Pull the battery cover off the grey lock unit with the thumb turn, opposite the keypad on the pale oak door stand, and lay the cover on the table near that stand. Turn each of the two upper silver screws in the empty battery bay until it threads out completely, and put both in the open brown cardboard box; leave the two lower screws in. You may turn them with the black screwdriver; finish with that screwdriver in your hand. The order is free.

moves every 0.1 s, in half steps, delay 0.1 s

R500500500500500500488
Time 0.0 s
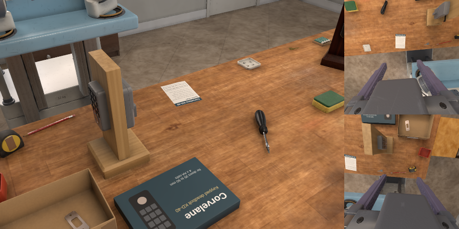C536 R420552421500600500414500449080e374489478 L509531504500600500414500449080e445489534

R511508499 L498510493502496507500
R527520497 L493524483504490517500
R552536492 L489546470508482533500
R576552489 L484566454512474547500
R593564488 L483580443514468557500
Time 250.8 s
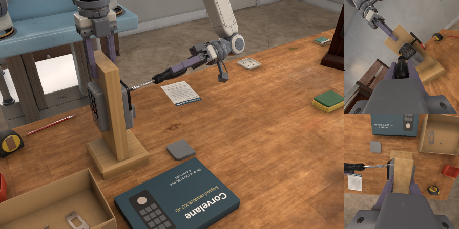C536 R464595418500600499414500449035e408505458 L502607441423503437454565560029e516542499

hold
L495500496464500471500
L494502498426500441500
L494504498393500415500
L494506498380500404500
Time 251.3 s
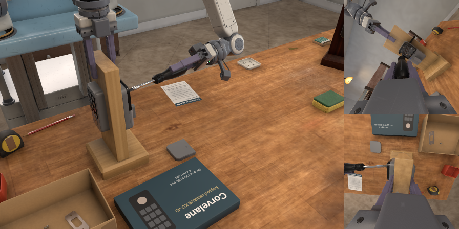C536 R464595418500600499414500449035e408505458 L502607442423502436471588538029e516543499

L495506496374500398500
L495506496372500397500
L497506495372500397500
L497506495372500397500
L498506493373500396500
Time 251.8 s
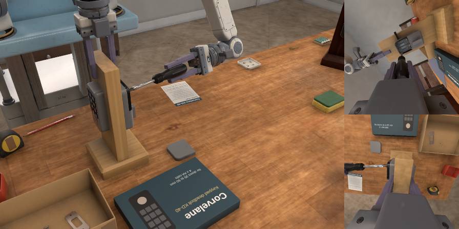C536 R464595418500600499414500449035e408505458 L502608441424499436534584458029e517545499

L498504493373500396500
L499504492373500396500
L499502492379500401500
L499502492411500426500
L497502495447498454500
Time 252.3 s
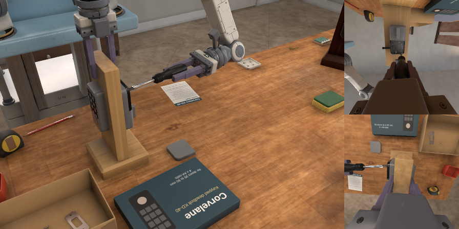C536 R464595418500600499414500449035e408505458 L502608441422497438562496422029e518548498

L497502495
hold
hold
hold
hold
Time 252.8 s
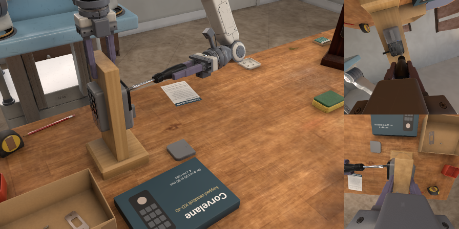C536 R464595418500600499414500449035e408505458 L502608441422497438562483423029e518548498

L501500498
L506500502495498493500
L509500502462498467500
L508496499423500439500
L507496498393500415500
L503496497380500404500
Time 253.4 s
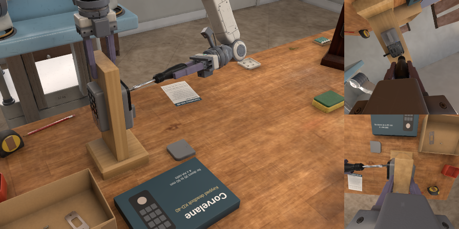C536 R464595418500600499414500449035e408505458 L503608441421498438556455431029e518548498

L501496498375500400500
L501494498372500397500
L501494498371500396500
L500492500371500396500
L499494502371500396500
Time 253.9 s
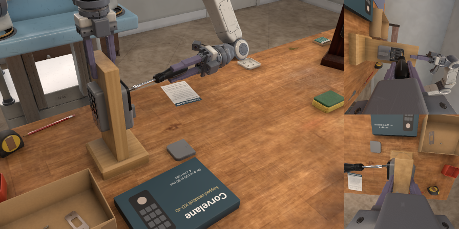C536 R464595418500600499414500449035e408505458 L504607440420499439502400498029e517547498

L500494503371500396500
L499496504371500396500
L499496504371500396500
L496496505371500396500
L496498505378500400500
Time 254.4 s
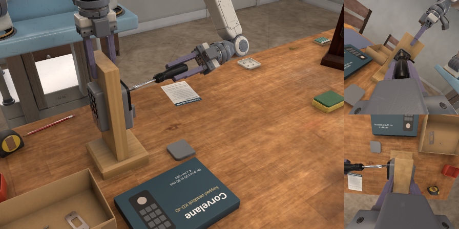C536 R464595418500600499414500449035e408505458 L503606441421502439445453569029e517544498

L496498502410500427500
L496500499447500457500
L495500496
L494500495
L494500495
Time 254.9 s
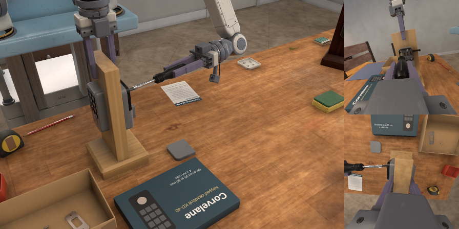C536 R464595418500600499414500449035e408505458 L502606441422503438438513578029e516543499

L494498495
hold
hold
L495500496
hold
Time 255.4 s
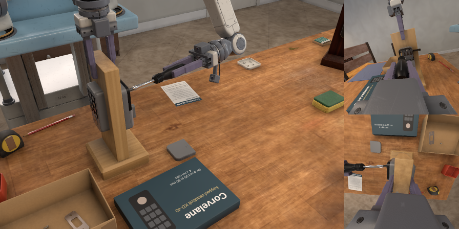C536 R464595418500600499414500449035e408505458 L502606441422503438439514578029e516542498

hold
L497500495535500530500
L498500493572500560500
L498500493602500583500
L499500492616500595500
L498502493621498599500
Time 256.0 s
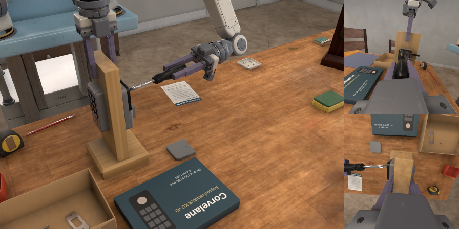C536 R464595418500600499414500449035e408505458 L502606440421503439443460572029e516544498

L498502493622498600500
L498504493622498600500
L498504493624498602500
L498504493624498602500
L497504495624498602500
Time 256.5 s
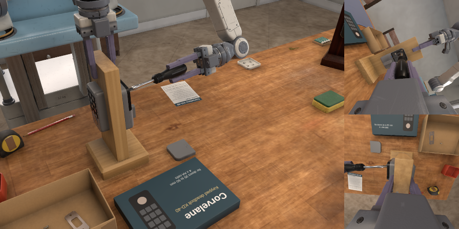C536 R464595418500600499414500449035e408505458 L503607440420500440493401509029e517546497

L495504496624498602500
L495504496624498602500
L494504498624498602500
L494504498625496600500
L493504499625496600500
